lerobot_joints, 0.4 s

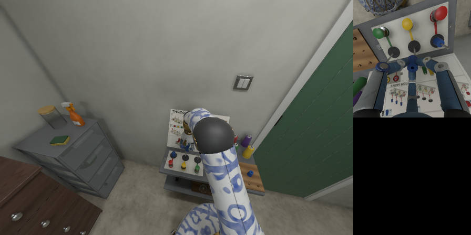R joints -45 36 -20 95 15 52 -31, 483 247 139, 0 -1 -100, 64 76 -1, 19, tips 0 -16 147, 15 9 146, -16 10 146. Torso joints 551. Base. Camera 21 177 785, 73 23 -65, 30 -95 0
{"j1.pos": -45.2, "j2.pos": 35.8, "j3.pos": -20.4, "j4.pos": 95.5, "j5.pos": 14.8, "j6.pos": 51.9, "j7.pos": -30.8, "grip.pos": 13, "thumb_x.pos": 0.0, "thumb_y.pos": -15.6, "thumb_z.pos": 146.6, "index_x.pos": 15.5, "index_y.pos": 9.5, "index_z.pos": 146.4, "middle_x.pos": -16.0, "middle_y.pos": 9.6, "middle_z.pos": 145.9, "t1.pos": 550.8, "forward.pos": 0.0, "left.pos": 0.0, "turn_left.pos": 0.0}

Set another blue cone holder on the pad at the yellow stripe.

{"j1.pos": -45.6, "j2.pos": 36.7, "j3.pos": -19.9, "j4.pos": 94.9, "j5.pos": 15.1, "j6.pos": 51.4, "j7.pos": -30.1, "grip.pos": 3, "thumb_x.pos": 0.0, "thumb_y.pos": -4.5, "thumb_z.pos": 141.8, "index_x.pos": 2.3, "index_y.pos": -0.2, "index_z.pos": 139.3, "middle_x.pos": -4.9, "middle_y.pos": 2.6, "middle_z.pos": 140.2, "t1.pos": 550.8, "forward.pos": 0.0, "left.pos": 0.0, "turn_left.pos": 0.0}
